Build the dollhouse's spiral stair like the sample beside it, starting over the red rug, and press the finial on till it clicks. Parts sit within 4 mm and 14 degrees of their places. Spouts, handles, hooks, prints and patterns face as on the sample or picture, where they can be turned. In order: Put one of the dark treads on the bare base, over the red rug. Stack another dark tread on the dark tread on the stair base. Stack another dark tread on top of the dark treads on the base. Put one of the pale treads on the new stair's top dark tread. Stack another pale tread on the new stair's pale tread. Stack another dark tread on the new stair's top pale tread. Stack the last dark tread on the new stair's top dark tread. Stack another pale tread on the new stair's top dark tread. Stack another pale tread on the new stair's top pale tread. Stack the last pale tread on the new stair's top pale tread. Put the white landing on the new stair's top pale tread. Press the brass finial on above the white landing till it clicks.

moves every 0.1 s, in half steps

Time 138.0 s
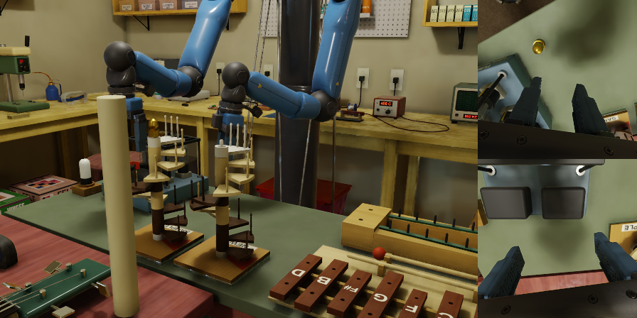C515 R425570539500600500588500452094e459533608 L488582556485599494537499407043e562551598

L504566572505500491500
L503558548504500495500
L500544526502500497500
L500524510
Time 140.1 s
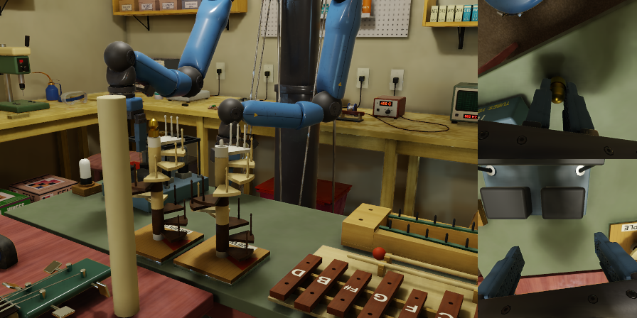C515 R425570539500600500588500452094e459533608 L488609567490599496536500407019e567552602

hold
hold
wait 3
L500476497
L498452486
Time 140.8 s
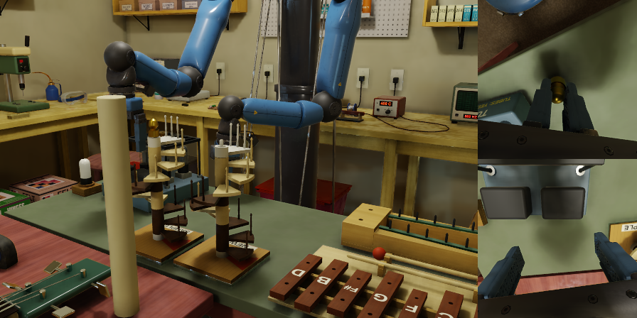C515 R425570539500600500588500452094e459533608 L488605566490599496536500407019e566552602

L495436465
L492426445
L489426430500502500500
L487434420
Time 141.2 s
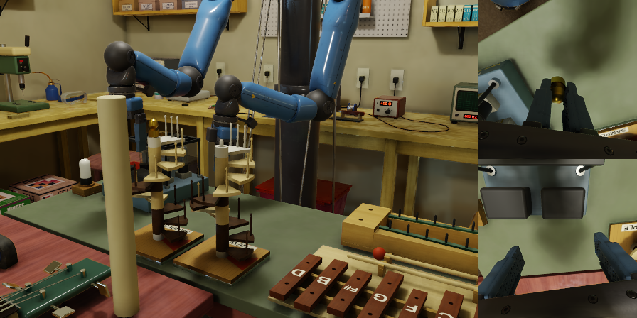C515 R425570539500600500588500452094e459533608 L486589553490599496535500406019e560550597

L487440413500502500500
L488446412
L490448410500502500500
L491452409498502499500
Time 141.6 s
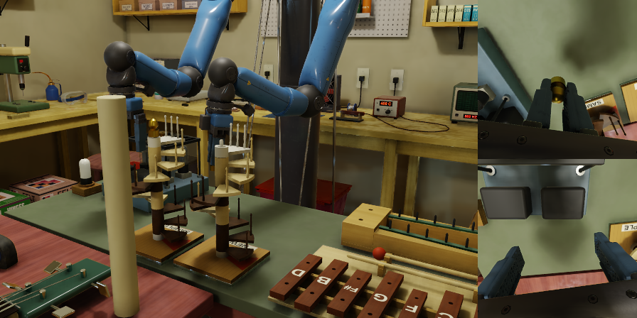C515 R425570539500600500588500452094e459533608 L483578533490599497534500406019e549545585

L492454407498502499500
L495456407500502500500
L498456406499502502500
L502454407
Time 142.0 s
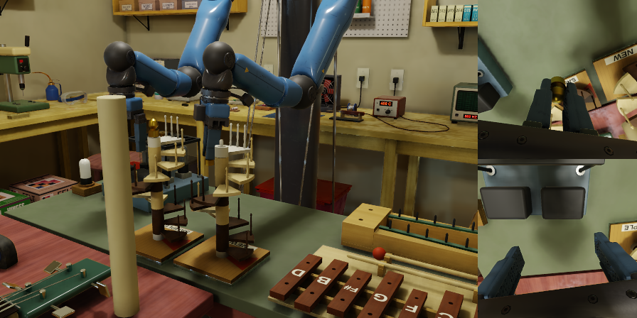C515 R425570539500600500588500452094e459533608 L482568512490599497532500405019e541537571

L503446410499502502500
L502440414
L502436417498502499500
L502432420
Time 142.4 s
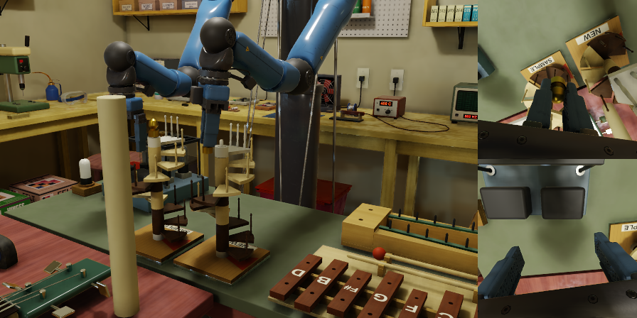C515 R425570539500600500588500452094e459533608 L483555493490599497531500405019e536525556

L505432423500502500500
L510434423500504500500
L517438424499508502500
L526448426499510502500
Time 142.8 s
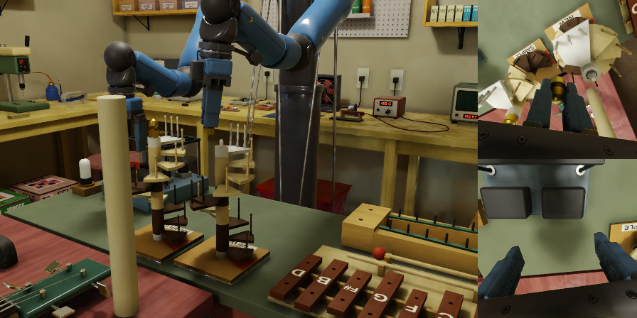C515 R425570539500600500588500452094e459533608 L486541476489599497526500404019e534509542

L530470440498510499500
L532492456498510499500
L523508475500508500500
L512514489500504500500
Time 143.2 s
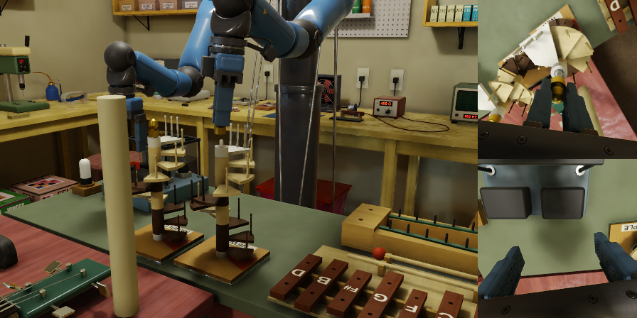C515 R425570538500600500588500452094e459533608 L491540467490599498520501402019e536500536

L504510498
hold
hold
hold
hold
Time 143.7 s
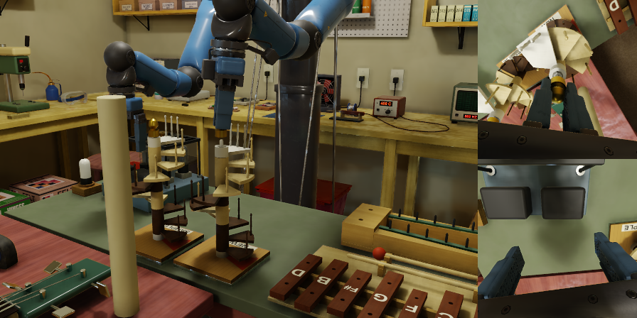C515 R425570539500600500588500452094e459533608 L491541467490599498520500402019e536501536

L502506501
L502510501
L500512500
L500512500
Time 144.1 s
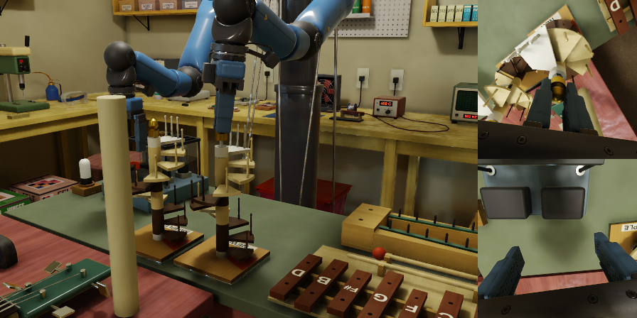C515 R425570539500600500588500452094e459533608 L492543467490599498520500402019e537502536

L502512501
L502512501
L500508500
hold
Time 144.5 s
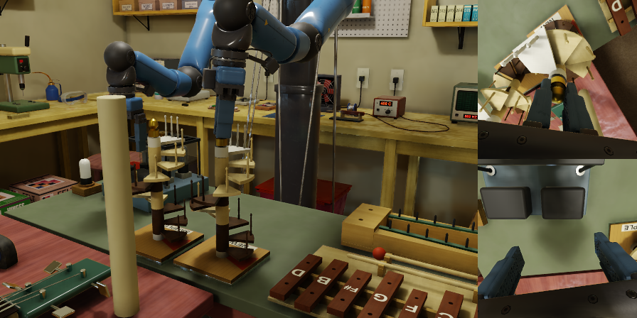C515 R425570539500600500588500452094e459533608 L492545467490599498520500402019e537502536

hold
hold
L500512500
L500524500
L500534500
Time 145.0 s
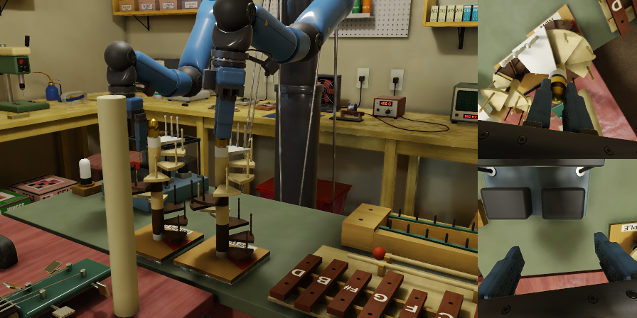C515 R426569539500600500588500452094e459533608 L492546467489599497520499402019e537502536

L500546500
L500552500
L502558501
L502562501
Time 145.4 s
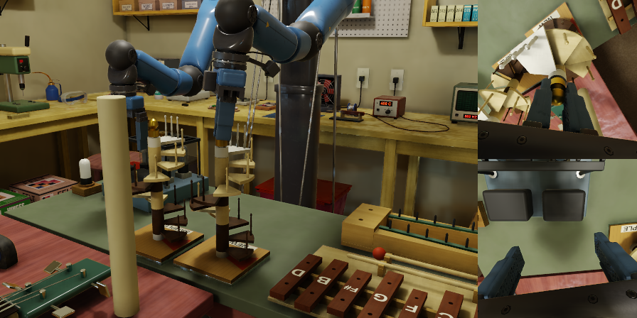C515 R426569540500600499588500452094e459533608 L492547467488599496520498402019e537502536

L502566501
hold
hold
L500546500
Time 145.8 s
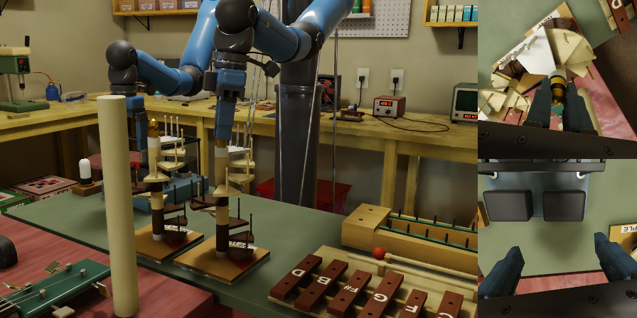C515 R426569540500600499588500452094e459533608 L492547467488599496520498402019e537502536

L500526500
L500512500
L500500500
L500496500
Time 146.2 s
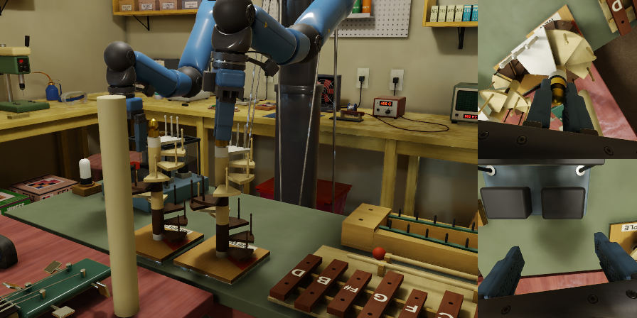C515 R425570539500600500588500452094e458533608 L492547467490599498520500402019e537503536

L500494500
hold
hold
L500494500499500502531
hold
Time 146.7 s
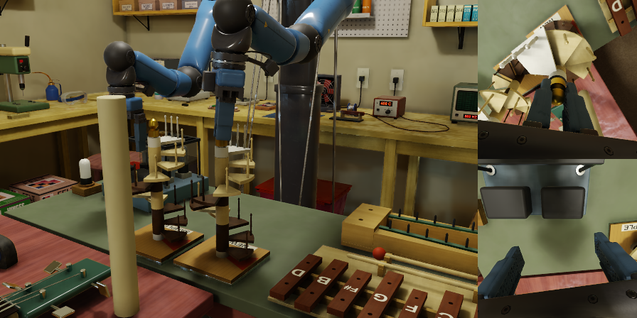C515 R425570538500600500588500452094e458533608 L492547467490599498520500402019e537503537

hold
hold
hold
hold
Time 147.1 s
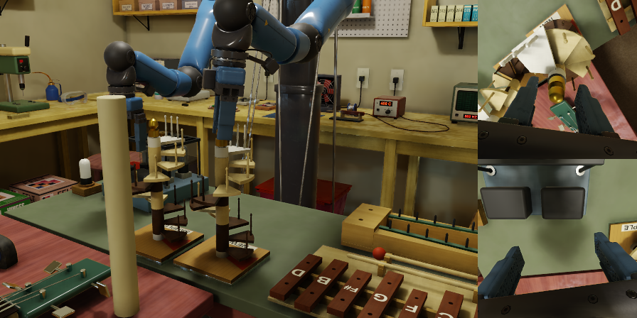C515 R425570539500600500588500452094e459533608 L492546467489599497520499402050e537503536

hold
hold
L499492502
L499476502
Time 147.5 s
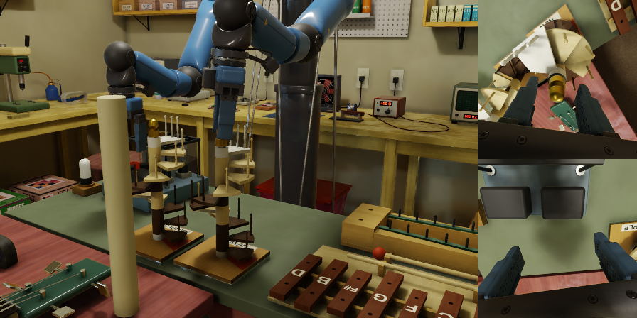C515 R425570538500600500588500452094e459533608 L491544467490599497520500402050e537503536

L496456502
L489438504
L474434507
L456442511
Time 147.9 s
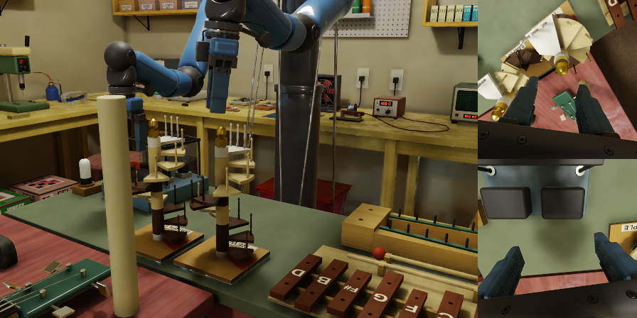C515 R425570539500600500588500452094e459533608 L487531468489599497520499402050e534497535

L452460513
L458478510
L475492506
L490498503
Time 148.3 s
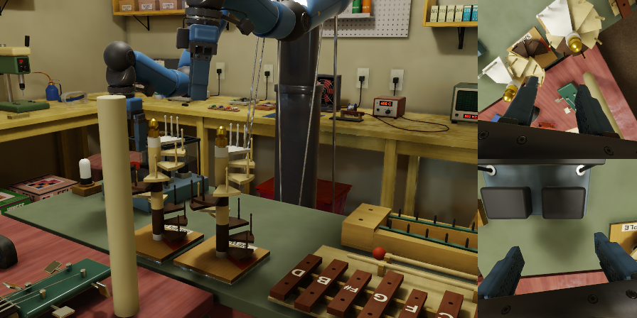C515 R425570539500600500588500452094e459533608 L480527470490599497520499402050e529490535

hold
L500498500
hold
hold
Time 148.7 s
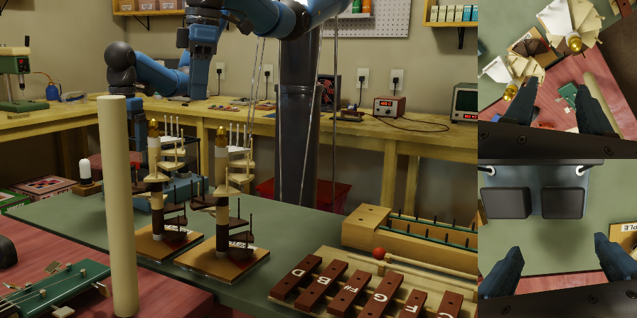C515 R425570539500600500588500452094e459533608 L479527470489599497520500402050e529490535

hold
L502500501
hold
hold
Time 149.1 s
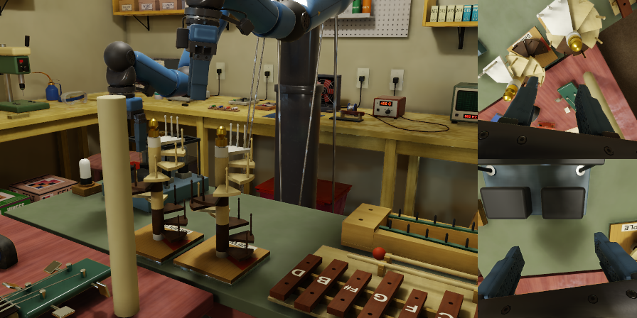C515 R425570539500600500588500452094e459533608 L479527470489599497520500402050e529490535

hold
hold
hold
hold
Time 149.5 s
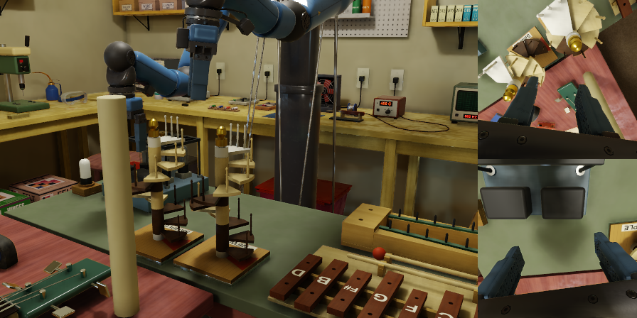C515 R425570539500600500588500452094e459533608 L479527470489599497520500402050e529490535

hold
hold
hold
hold
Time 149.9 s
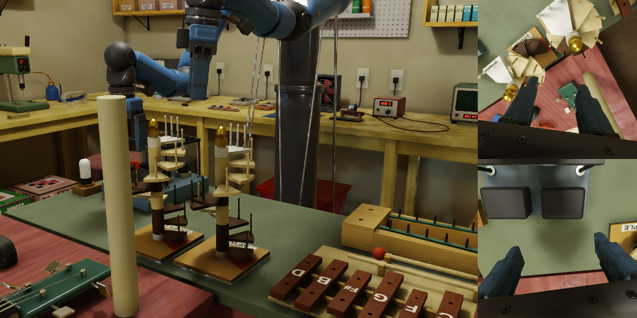C515 R425570539500600500588500452094e459533608 L479527470490599497520500402050e529490535

done
